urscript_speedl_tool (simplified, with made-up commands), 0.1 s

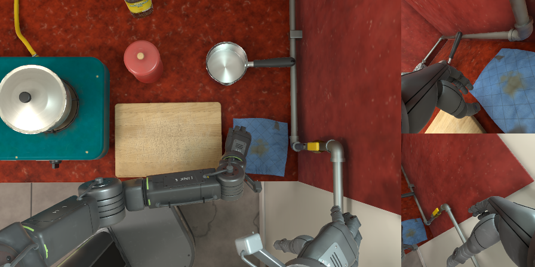R 165 503 -119, 0 100 0, 88 0 47, 81, tips 13 -10 103, 18 89 104, 3 90 105, -11 90 102, -24 88 86. L 125 985 12, 1 100 4, -35 4 -94, 26, tips 12 -20 104, 18 -59 106, 3 -59 105, -10 -59 102, -23 -61 92. Camera 1700, 1 100 4, 100 -1 0

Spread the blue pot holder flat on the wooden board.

right: speedl(in_tool([0.000, 0.000, 0.000, 0.00, 0.00, 0.00]), a=5)
right: rq_move(0)
right: set_thumb([0.000, 0.000, 0.000])
right: set_index([0.000, 0.000, 0.000])
right: set_middle([0.000, 0.000, 0.000])
right: set_ring([0.000, 0.000, 0.000])
right: set_little([0.000, 0.000, 0.000])
left: speedl(in_tool([0.000, 0.000, 0.000, 0.00, 0.00, 0.00]), a=5)
left: rq_move(175)
left: set_thumb([0.000, 0.000, 0.000])
left: set_index([0.000, 0.000, 0.000])
left: set_middle([0.000, 0.000, 0.000])
left: set_ring([0.000, 0.000, 0.000])
left: set_little([0.000, 0.000, 0.000])
